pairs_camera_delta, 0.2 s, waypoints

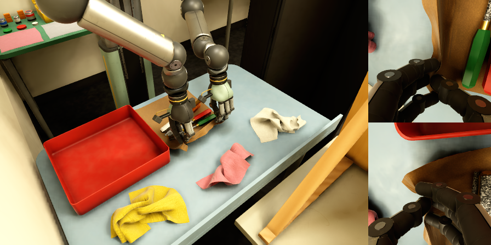R 3 50 876, 14 81 57, -58 -40 71, 0, tips 0 -7 144, 23 -7 142, 0 10 149, -23 0 145. L 139 -22 946, 14 81 57, -59 -39 71, 0, tips 0 10 145, 23 2 145, 0 -6 148, -23 7 142. Base. Camera 714, -2 -71 -70

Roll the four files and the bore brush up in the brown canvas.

R: position x=-1 y=+1 z=-1 rotation rx=-0.2 ry=+0.0 rz=+0.2 thumb thumb_x=+0 thumb_y=+18 thumb_z=-11 index index_x=+0 index_y=-1 index_z=+0 middle middle_x=+0 middle_y=-17 middle_z=-7 ring ring_x=+0 ring_y=-6 ring_z=-3 | L: position x=+2 y=-1 z=+0 rotation rx=-0.4 ry=+0.2 rz=-0.2 thumb thumb_x=+0 thumb_y=-21 thumb_z=-12 index index_x=+0 index_y=+8 index_z=-4 middle middle_x=+0 middle_y=+16 middle_z=-6 ring ring_x=+0 ring_y=+1 ring_z=+0 | base forward=+0 left=+0 turn_left=+0.0
